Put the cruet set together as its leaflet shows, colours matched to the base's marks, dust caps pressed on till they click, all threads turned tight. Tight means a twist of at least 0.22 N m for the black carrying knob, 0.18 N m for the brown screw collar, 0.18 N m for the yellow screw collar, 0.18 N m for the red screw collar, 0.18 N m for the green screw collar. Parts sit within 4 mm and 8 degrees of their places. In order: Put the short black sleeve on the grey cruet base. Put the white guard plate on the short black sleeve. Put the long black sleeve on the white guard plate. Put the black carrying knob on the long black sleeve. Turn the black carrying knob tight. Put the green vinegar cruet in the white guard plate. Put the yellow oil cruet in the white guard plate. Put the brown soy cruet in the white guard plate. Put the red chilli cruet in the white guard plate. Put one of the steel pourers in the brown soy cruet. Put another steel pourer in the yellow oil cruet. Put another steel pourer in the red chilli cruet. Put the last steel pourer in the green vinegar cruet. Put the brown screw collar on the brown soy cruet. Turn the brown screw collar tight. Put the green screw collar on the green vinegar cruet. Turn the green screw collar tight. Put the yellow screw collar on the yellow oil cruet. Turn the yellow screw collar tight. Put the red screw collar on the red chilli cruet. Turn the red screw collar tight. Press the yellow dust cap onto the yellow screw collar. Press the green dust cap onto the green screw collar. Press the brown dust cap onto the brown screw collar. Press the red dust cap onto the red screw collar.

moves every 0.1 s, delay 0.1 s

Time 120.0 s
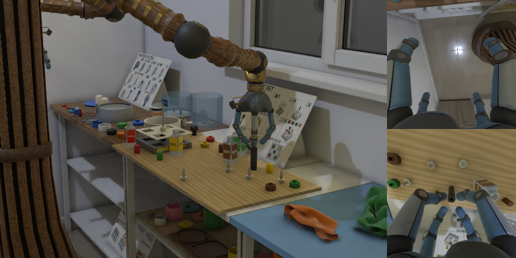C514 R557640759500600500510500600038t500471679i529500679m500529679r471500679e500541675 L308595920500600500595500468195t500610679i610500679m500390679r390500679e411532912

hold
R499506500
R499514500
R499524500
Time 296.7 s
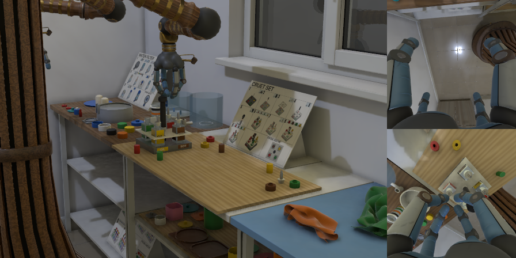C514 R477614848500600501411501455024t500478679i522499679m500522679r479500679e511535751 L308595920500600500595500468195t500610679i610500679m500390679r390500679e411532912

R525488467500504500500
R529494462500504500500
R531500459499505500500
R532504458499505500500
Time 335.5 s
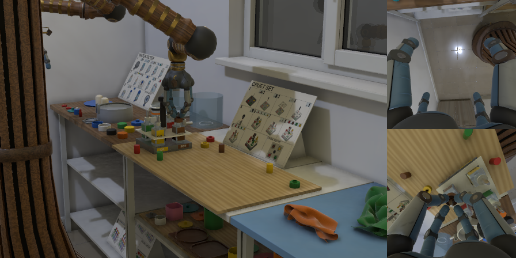C514 R486632831500600500433500574024t500478678i522500679m499522679r478500678e507549730 L308595920500600500595500468195t500610679i610500679m500390679r390500679e411532912

R500506498500500500500e500499503
R499504499500523500500
R500503499500539500500i501500500
R500503498500540500500m499500500r500499499
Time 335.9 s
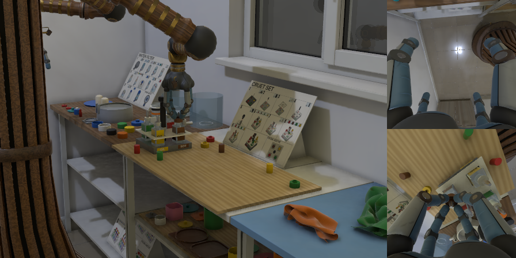C514 R486633831500600500444500583024t500478678i521499679m501522679r478501679e507549730 L308595920500600500595500468195t500610679i610500679m500390679r390500679e411532912

R500502498500532500500t500500501
R500498498500518499500
R500495498500502499500
R499496499500480500500e511485504
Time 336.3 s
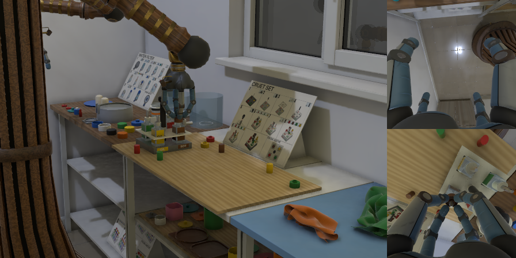C514 R486633831500600500477500597024t500478679i522500679m500522679r478500678e502557728 L308595920500600500595500468195t500610679i610500679m500390679r390500679e411532912

R499498499500463500500e517476506
R500498499500461500500
R500499499500469500500
R499504498501483500500
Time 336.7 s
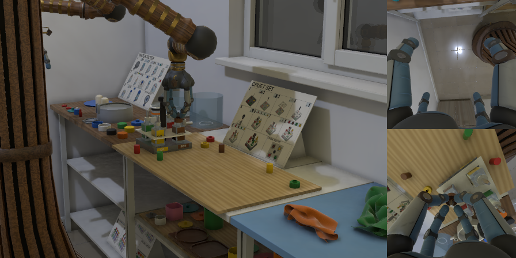C514 R486632831501600500434501575024t500478679i522500679m500522679r478500678e507549730 L308595920500600500595500468195t500610679i610500679m500390679r390500679e411532912

R499506498
R499504498500500501500
Rm501500500
Rt500500499
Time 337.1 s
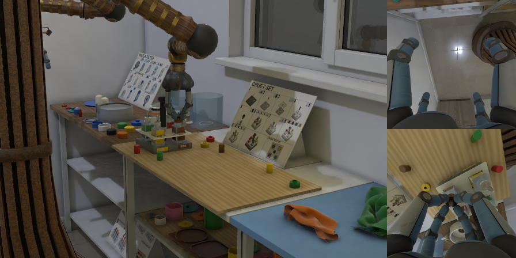C514 R486634831500600500427500568024t500478679i522500678m499522679r478500678e508547730 L308595920500600500595500468195t500610679i610500679m500390679r390500679e411532912

Rr500500501
R500503499500505500500
R500502499500523500500m501501501
R499502498500538499500e487520497
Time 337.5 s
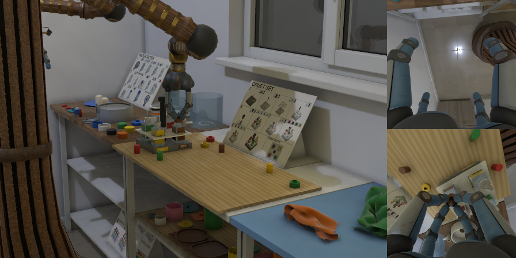C514 R486634831500600500432500573024t500478678i522499679m500521678r479500679e508548730 L308595920500600500595500468195t500610679i610500679m500390679r390500679e411532912

R499503498500540499500
R500502498500533500500
R500498498500518500500i500502501
R499495498500501500500t500501500
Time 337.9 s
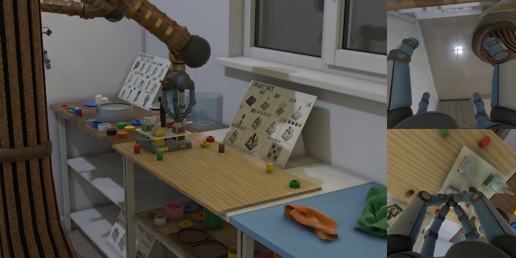C514 R486634831500600500477500597024t500478678i522499679m500522679r478500679e502556728 L308595920500600500595500468195t500610679i610500679m500390679r390500679e411532912

R499496499500479500500
R500498499500463500500i500499500e517476507
R500499499500462500500
R500499499500469500500
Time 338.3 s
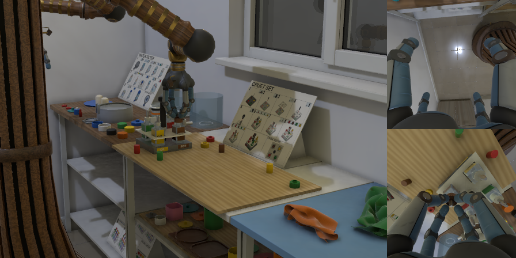C514 R486633831500600500450500586024t500479678i522501680m500522679r478500679e506552729 L308595920500600500595500468195t500610679i610500679m500390679r390500679e411532912

R499503498500483500500
R500506498500500500500
R499505499501522500500
R499503498501538500500t500499501i500501500m499500500e486521496
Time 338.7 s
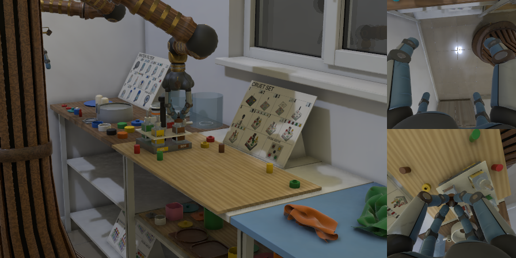C514 R486634831500600500432500573023t500479678i522499679m501522679r478500679e508548730 L308595920500600500595500468195t500610679i610500679m500390679r390500679e411532912

R500503498500540500500
R500502499500533500500
R500498499500518500500r500500499
R499495498500502500500
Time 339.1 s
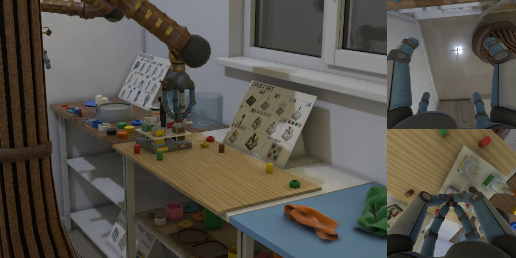C514 R486634831500600500474500597024t500479679i522499679m501522679r478500679e502556728 L308595920500600500595500468195t500610679i610500679m500390679r390500679e411532912

R499496498500479500500
R500498499500462500500
R500498499500461500500r500500501e516475508
R499500498500469500500
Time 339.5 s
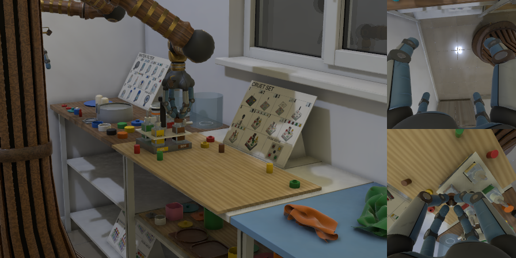C514 R486633831500600500443500582024t500478679i522500679m500522679r478500678e505552729 L308595920500600500595500468195t500610679i610500679m500390679r390500679e411532912

R500503499500483500500
R500506499500500500500
R499504498501522500500
R499503498501539500500
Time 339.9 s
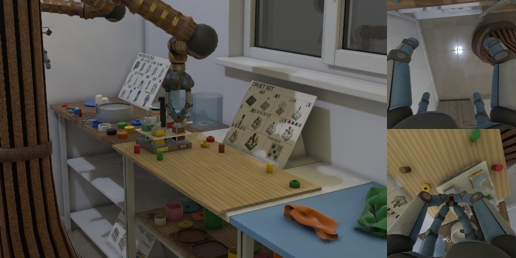C514 R486634831500600500432500573024t500478679i522500679m500521679r478500679e508548731 L308595920500600500595500468195t500610679i610500679m500390679r390500679e411532912

R500503498500540500500t500500499e485522497
R500502498500533500500
R500498499500519500500r500500499
R499495499500502500500
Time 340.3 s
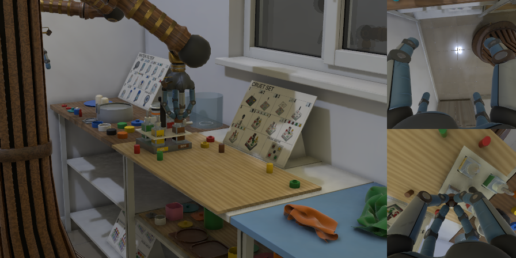C514 R486634831500600500474500596024t500478679i522500679m500522679r478500679e502556728 L308595920500600500595500468195t500610679i610500679m500390679r390500679e411532912

R499496499500479499500
R499498498500462499500
R500498498500461500500r500500501e516476507
R500500499500469501500
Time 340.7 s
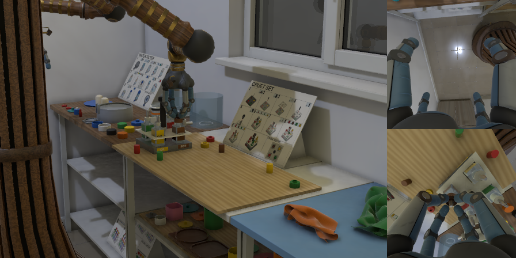C514 R486633831501600500443500582024t500478678i522500679m500522679r478500678e505552729 L308595920500600500595500468195t500610679i610500679m500390679r390500679e411532912

R500504499500483500500
R500506498500500500500
R499504498501522500500
R499503498501538500500
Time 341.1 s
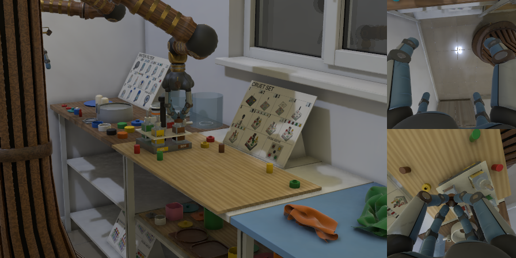C514 R486634831500600500432500573024t500478678i521500679m500522679r478500679e508548730 L308595920500600500595500468195t500610679i610500679m500390679r390500679e411532912

R500503498500540500500e485522497
R500502499500533500500r500499499
R500498499500519500500
R500495498500502500500t500500501
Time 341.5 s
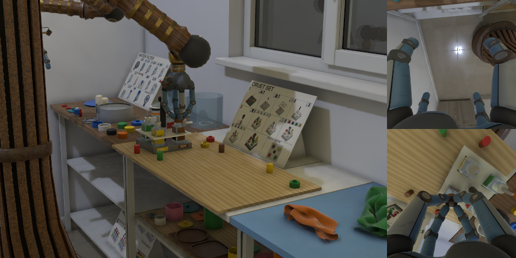C514 R486634831500600500477500597024t500478678i521499679m500522679r478500679e502556728 L308595920500600500595500468195t500610679i610500679m500390679r390500679e411532912

R500496499500479499500
R499498499500462499500
R499498498500461500500e516476508
R500500498500469501500
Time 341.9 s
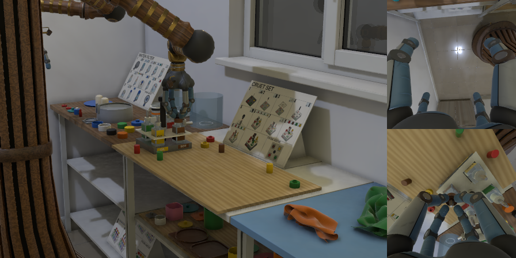C514 R486633831501600500449500586024t500478679i522500679m500522679r478500678e505552729 L308595920500600500595500468195t500610679i610500679m500390679r390500679e411532912

R500503499500483500500
R500506499500500500500
R499504498500522500500
R499503498500539500500
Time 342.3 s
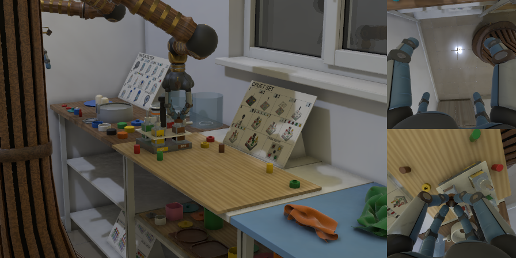C514 R486634831500600500432500573024t500478679i521500679m500522679r478500678e508548730 L308595920500600500595500468195t500610679i610500679m500390679r390500679e411532912

R500503499501540500500t500500499e484522496
R500502498501533500500
R500498498500519500500t500501499r501501500
R500495499500502499500r501501501
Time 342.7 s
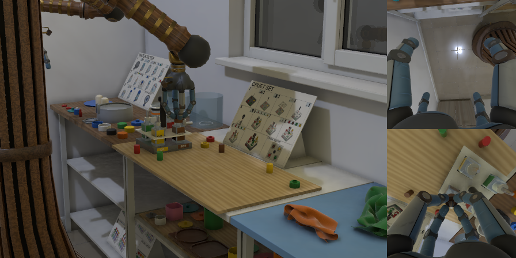C514 R486634831499600500477500597024t500478679i521499679m500522679r478500678e502556728 L308595920500600500595500468195t500610679i610500679m500390679r390500679e411531912

R499496499500479499500
R499498499500462500500
R500498499500461500500t500500501e516476507
R500500498500469500500
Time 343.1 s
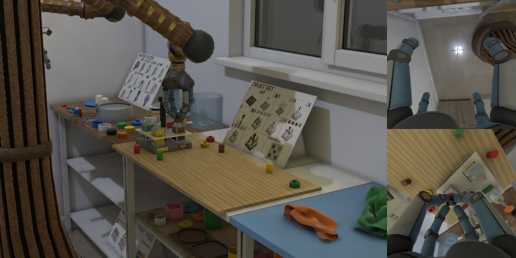C514 R486633831500600500443500582024t500479678i522500679m500522679r479500679e505552729 L308595920500600500595500468195t500610679i610500679m500390679r390500679e411532912

R500503498500483500500
R500506498
R499504499
Rr499500499
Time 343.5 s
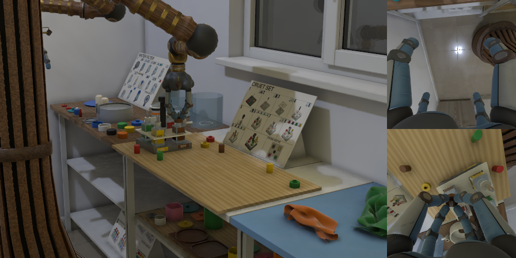C514 R486634831500600500427500568024t500479679i521500679m500522679r479500679e508547730 L308595920500600500595500468195t500610679i610500679m500390679r390500679e411532912

hold
Rt500500499
R499503498500505500500m501500500r500499500
R499503498500523500500
R500503499500538500500r500500501
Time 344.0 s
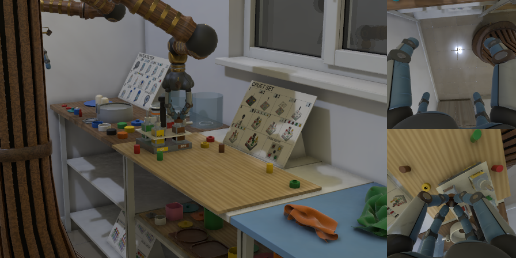C514 R486634831500600500427500569024t500478679i521500679m500521679r478500678e508548730 L308595920500600500595500468195t500610679i610500679m500390679r390500679e411532912

R500503498500540500500i501501501e485522496
R500502498500533499500m500501501
R500498498500518499500i502502501
R499495499500502500500r500499500
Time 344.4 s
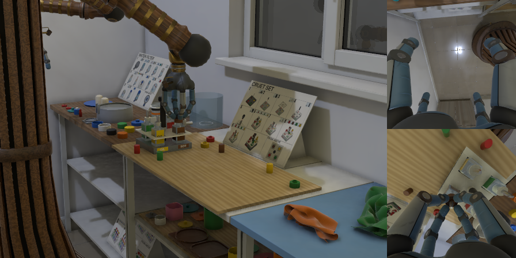C514 R486634831500600500474500596024t500478678i521499679m500522678r478501679e502556728 L308595920500600500595500468195t500610679i610500679m500390679r390500679e411532912

R499496499500479500500i501501500
R499498499500462499500e516477506
R500498498501461500500i499499500
R500499498500469500500
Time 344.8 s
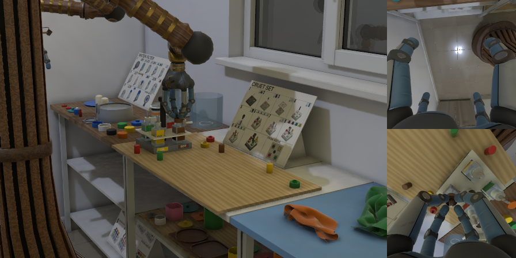C514 R486633831501600500449501586025t500478678i523501679m500522679r478500679e505552729 L308595920500600500595500468195t500610679i610500679m500390679r390500679e411532912

R500504498500483500500
R500506499500500500500
R499504499500523501500
R499503498501539500500i500501500e487521496
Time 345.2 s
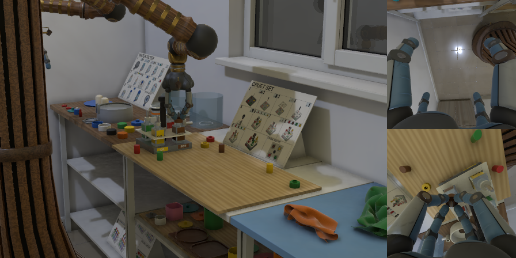C514 R486634831500600500428500570024t500478678i522499679m500522679r478500679e507548730 L308595920500600500595500468195t500610679i610500679m500390679r390500679e411532912

R500503498501540500500t500500501m499500500
R500501498500532500500
R500498499499518500500
R500495499500502500500i500502500m499500500
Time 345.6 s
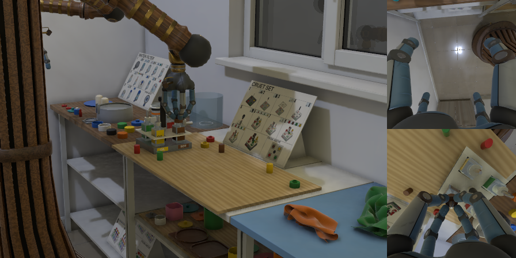C514 R486634831500600501469499595024t500478679i522499679m501522679r478500679e502557728 L308595920500600500595500468195t500610679i610500679m500390679r390500679e411532912

R499496499500479499500
R499498498500462499500i500500499
R500498499500461500500i500499500e516476507
R500500499500469501500
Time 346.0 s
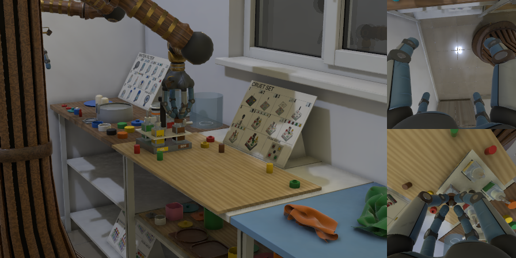C514 R486633831500600500457500590024t500478679i522501679m500522679r478500679e505552729 L308595920500600500595500468195t500610679i610500679m500390679r390500679e411532912

R500504498500484500500
R499506498500500500500
R499504499501522500500
R500503498501539500500
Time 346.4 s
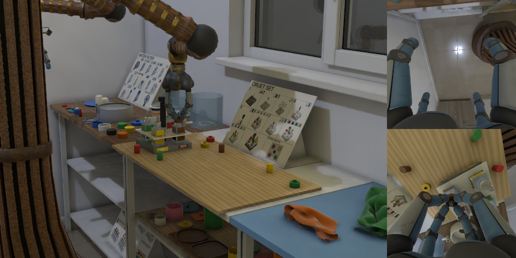C514 R486634831500600500428500570024t500478679i521499679m500521678r478500679e508548730 L308595920500600500595500468195t500610679i610500679m500390679r390500679e411532912

R500503498500540500500t500500499e485521497
R500502499500532500500i501502500
R499498499500518500500
R499495498500502500500m500501501r500501500
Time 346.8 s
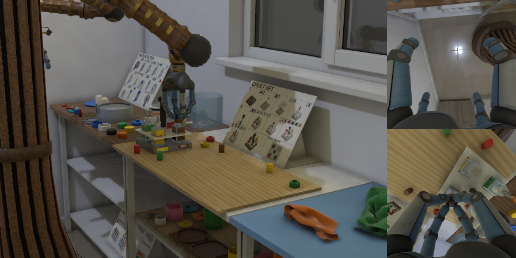C514 R486634831500600500473500596024t500478679i521499679m500521678r478500679e502556728 L308595920500600500595500468195t500610679i610500679m500390679r390500679e411532912

R500496499500479499500
R500498499500463499500
R499498498500462500500i500499500
R500500498500469501500r500499499e512481506
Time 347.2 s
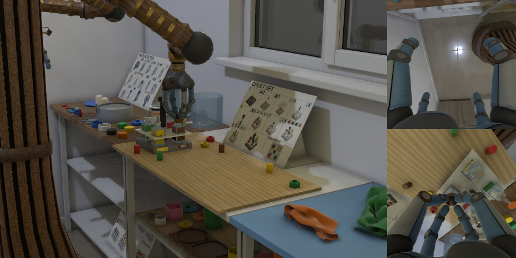C514 R486633831501600500450500586025t500478678i522501679m500522679r478501679e505552729 L308595920500600500595500468195t500610679i610500679m500390679r390500679e411532912

R500504499500483500500m500499499r500499499
R500506499500500500500r500499500
R499504498500522501500
R499502498500538500500i500501501
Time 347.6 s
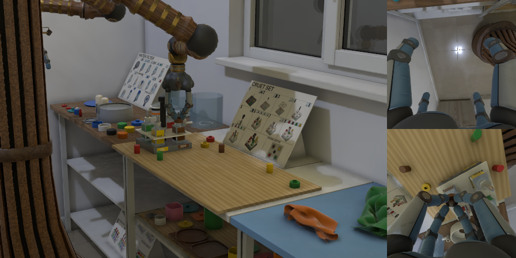C514 R486634831500600500429500570024t500478678i522499678m500521678r478500678e508548730 L308595920500600500595500468195t500610679i610500679m500390679r390500679e411532912

R499502498500540500500t500502499i497501499m500497499r503500498
R500501498500533500500t500504498i494501497m500493497r507500496e487517497
R500498498500518499500
R500495499500502499500t500504498i494501497m500493497
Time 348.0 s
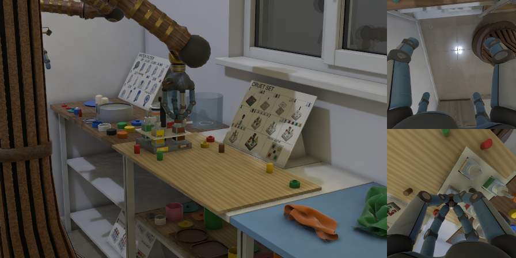C514 R486634831499600500469500595023t500479678i521499678m500521678r478500678e502557728 L308595920500600500595500468195t500610679i610500679m500390679r390500679e411532912

R499495499500479500500i494501497m500494497r507500497
R499497499500462500500t500496503i503502502m500504502r498501502
R500498498500461500500m501505502
R500499498500469500500t500496502r496501502e513481505
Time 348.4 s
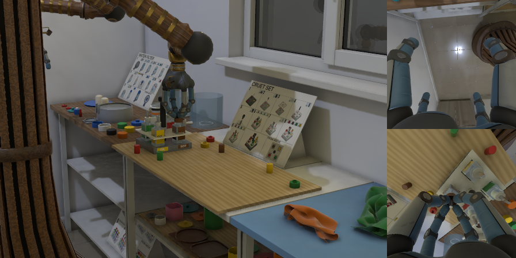C514 R486633831500600500449500586016t500482677i520500678m500518677r481499677e505552729 L308595920500600500595500468195t500610679i610500679m500390679r390500679e411532912

R500503499501483500500t500499500m500502501r498500501
R500506499500500500500i500499500
R499505498500523501500r501500500
R499503498500539500500
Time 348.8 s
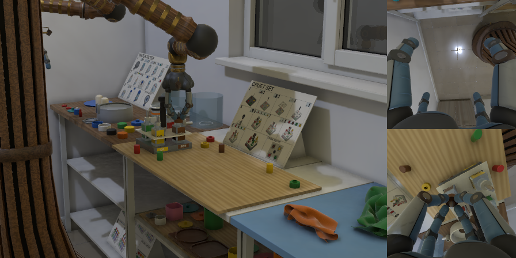C514 R486634831501600500427500568025t500478679i522501679m500522679r478500679e508548730 L308595920500600500595500468195t500610679i610500679m500390679r390500679e411532912

R500503498500540500500e485522497
R500502498500532500500i500501500
R500498498500518500500
R499495498500502500500
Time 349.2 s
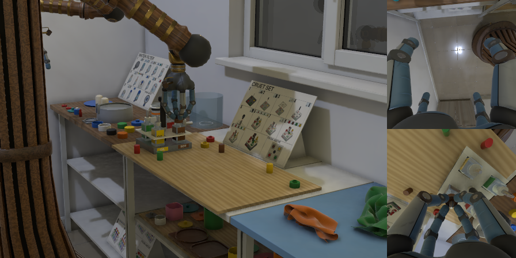C514 R486634831500600500474500596024t500478679i522499679m501522679r478500679e502557728 L308595920500600500595500468195t500610679i610500679m500390679r390500679e411532912

R499496498500479499500r501500499
R500498499500462499500
R500499499500461500500
R500500499500469500500r499500500e512481507
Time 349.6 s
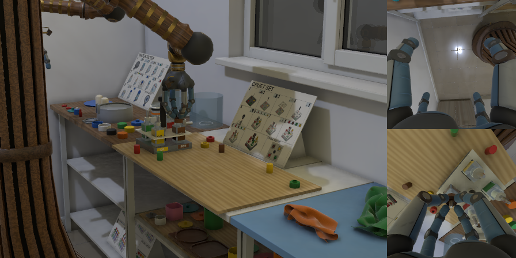C514 R486633831501600500449500586025t500478679i522500679m500522679r479500679e505552729 L308595920500600500595500468195t500610679i610500679m500390679r390500679e411532912

R500503498500483500500
R500506498
hold
R499503498
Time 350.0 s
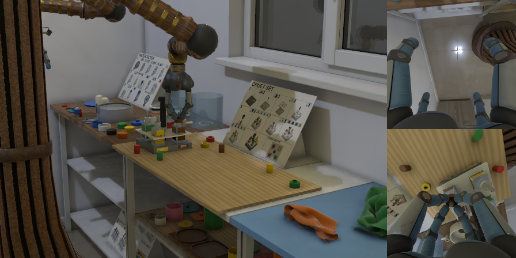C514 R486634831500600500426500568024t500478679i522500679m500521678r478500678e508548730 L308595920500600500595500468195t500610679i610500679m500390679r390500679e411532912

hold
Rr500500501
R500503498500505500500
R499503498500523500500
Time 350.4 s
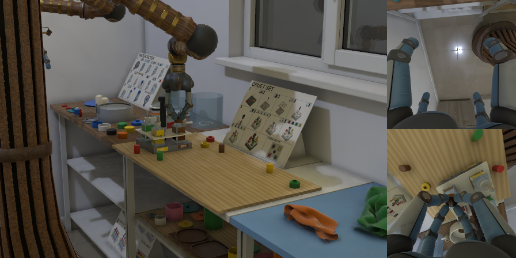C514 R486634831500600500427500568024t500478679i522500679m500521678r478500679e508548730 L308595920500600500595500468195t500610679i610500679m500390679r390500679e411532912

R499503498500539500500t500501500m500501501
R499503498500540500500e484522498
R499502498499532500500
R499499498499518500500m500501501
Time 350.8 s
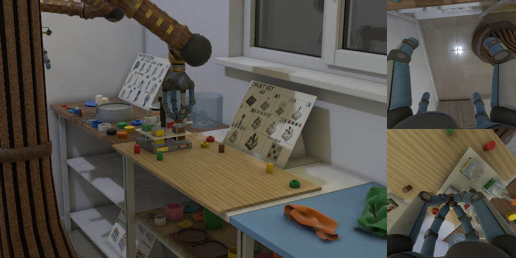C514 R486634831500600501469500595024t500478679i522500679m500521679r479500679e503555728 L308595920500600500595500468195t500610679i610500679m500390679r390500679e411532912

R499496498500502500500
R500496498500480500500
R500497498500463500500
R500498499500461500500t500499500m500499499e516476508
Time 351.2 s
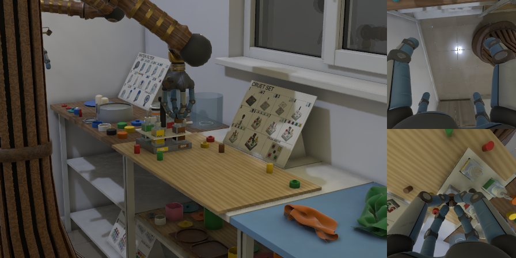C514 R486633831500600500457500590024t500479679i522500679m500523680r478500679e503555728 L308595920500600500595500468195t500610679i610500679m500390679r390500679e411532912

R500500499500469500500
R500504499500483500500
R499506498500499500500
R499504498500522500500
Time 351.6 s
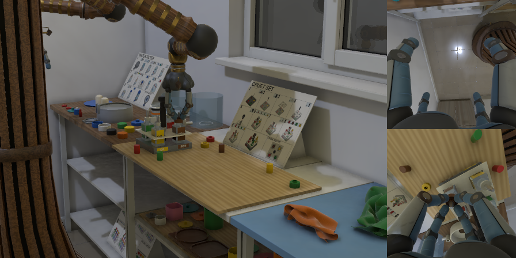C514 R486634831500600500427500568024t500478679i522500679m500521678r478500679e508548730 L308595920500600500595500468195t500610679i610500679m500390679r390500679e411532912

R499503498500539500500
R500503498500540500500m499501501r500500499e485522496
R500502498500533500500t500501500m499502502
R499499498500519500500
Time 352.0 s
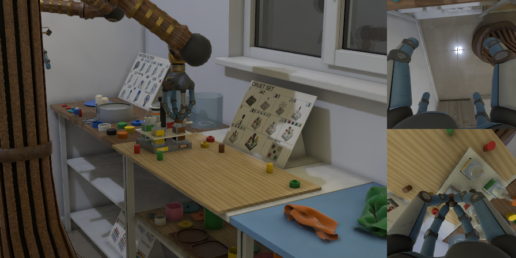C514 R486634831500600500469500595024t500478679i522500679m501521678r478500679e503555729 L308595920500600500595500468195t500610679i610500679m500390679r390500679e411532912

R499495498500502500500
R500496498500479500500
R500498499500462500500
R500499499500461500500m500499499e516475508
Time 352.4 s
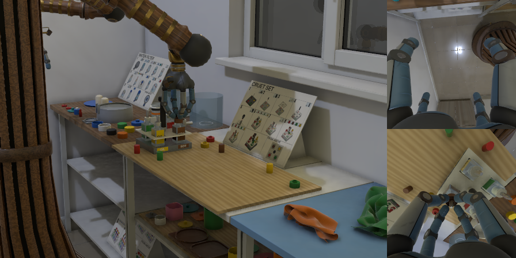C514 R486633831500600500457500590024t500479679i522500679m500523680r478500678e503555728 L308595920500600500595500468195t500610679i610500679m500390679r390500679e411532912

R499500499500469500500
R500503498500483500500
R499506498500500500500
R499504499501522500500
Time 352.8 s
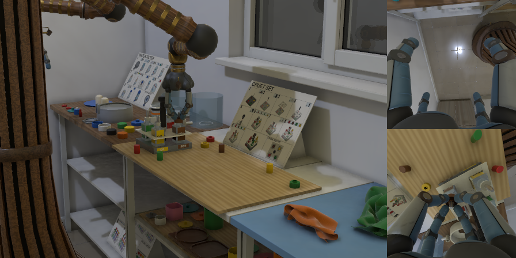C514 R486634831500600500427500568023t500479679i522500679m500521679r478500678e508548730 L308595920500600500595500468195t500610679i610500679m500390679r390500679e411532912

R500503498500539500500m500501501r500500501
R500503498500540500500e485523497
R500502498500533500500t500499500
R499499498500519500500m499502501
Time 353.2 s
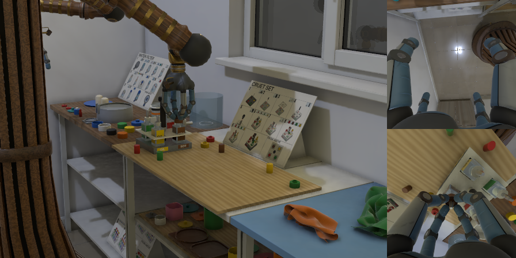C514 R486634831500600500469500595023t500479679i522500679m501521678r479500678e503555728 L308595920500600500595500468195t500610679i610500679m500390679r390500679e411532912

R499496498500502500500
R499496498500479500500
R500497499500462500500m500499500
R500498499500461500500t500501500m500499500e516475509
